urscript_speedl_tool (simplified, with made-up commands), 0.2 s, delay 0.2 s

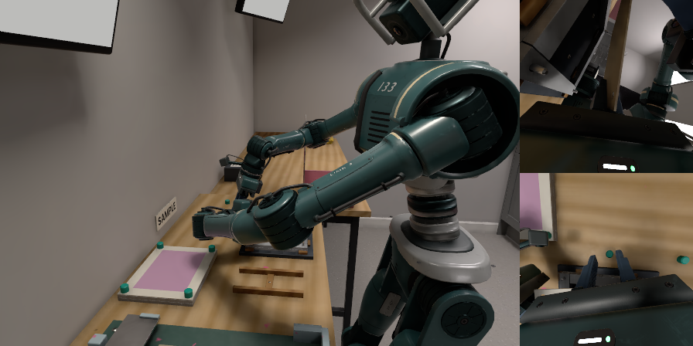R -74 406 963, -35 93 -5, -14 0 99, 33. L 38 388 869, 83 15 54, 3 -97 23, 2. Base. Camera 482, 0 28 96, 100 0 0

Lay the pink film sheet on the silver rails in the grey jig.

right: speedl(in_tool([0.000, 0.000, 0.000, 0.00, 0.00, 0.00]), a=5)
right: rq_move(178)
left: speedl(in_tool([0.000, -0.021, 0.000, 0.03, -0.05, -0.04]), a=5)
left: rq_move(255)
set_base([0.000, 0.000, 0.00])
